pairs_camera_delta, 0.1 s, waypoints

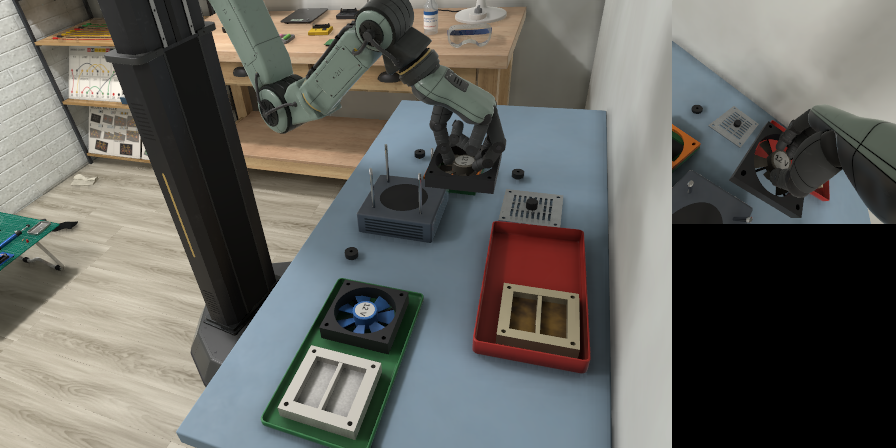R 217 -114 856, 11 79 61, 93 14 -34, 30, tips 19 33 148, 31 82 150, 8 82 149, -13 51 67. Camera 623, -12 -79 -60

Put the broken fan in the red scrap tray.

position x=+51 y=+47 z=-21 rotation rx=-0.4 ry=+1.5 rz=+0.3 grip=-14 thumb thumb_x=+5 thumb_y=+42 thumb_z=-18 index index_x=-3 index_y=-24 index_z=-8 middle middle_x=-1 middle_y=-21 middle_z=-9 ring ring_x=+0 ring_y=+0 ring_z=+0
